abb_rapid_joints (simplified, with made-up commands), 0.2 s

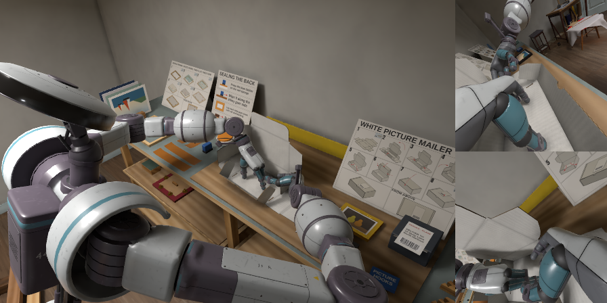R joints 87 53 -87 102 91 -15 80, 732 -46 100, -8 96 -26, 91 -4 -42, 38, tips 21 15 149, 24 92 149, 9 55 93. L joints 88 39 -76 89 99 -61 -51, 718 63 32, 2 0 -100, 2 100 0, 61, tips 25 -3 154, 21 -115 155, 9 -54 93. Torso joints 485. Base. Camera -41 -705 938, 52 64 -57, 73 -68 -9
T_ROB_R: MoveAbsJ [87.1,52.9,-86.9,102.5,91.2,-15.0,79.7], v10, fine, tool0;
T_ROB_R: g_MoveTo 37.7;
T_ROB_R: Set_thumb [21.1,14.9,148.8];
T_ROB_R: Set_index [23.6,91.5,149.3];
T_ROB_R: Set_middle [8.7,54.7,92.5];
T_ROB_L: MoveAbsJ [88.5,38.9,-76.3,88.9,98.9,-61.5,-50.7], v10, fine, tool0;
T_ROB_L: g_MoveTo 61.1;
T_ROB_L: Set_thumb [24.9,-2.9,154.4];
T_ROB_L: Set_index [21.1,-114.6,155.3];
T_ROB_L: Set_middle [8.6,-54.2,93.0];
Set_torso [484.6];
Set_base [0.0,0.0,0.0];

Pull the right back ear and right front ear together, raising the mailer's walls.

T_ROB_R: MoveAbsJ [86.5,52.5,-86.8,101.4,94.6,-15.9,77.2], v50, fine, tool0;
T_ROB_R: g_MoveTo 45.1;
T_ROB_R: Set_thumb [22.0,14.8,148.8];
T_ROB_R: Set_index [19.1,106.5,148.8];
T_ROB_R: Set_middle [8.7,54.7,92.4];
T_ROB_L: MoveAbsJ [90.0,41.0,-74.9,92.0,100.6,-62.3,-47.6], v200, fine, tool0;
T_ROB_L: g_MoveTo 53.7;
T_ROB_L: Set_thumb [31.5,-7.7,155.0];
T_ROB_L: Set_index [21.8,-113.8,155.4];
T_ROB_L: Set_middle [8.6,-54.3,93.3];
Set_base [0.1,0.1,0.0];
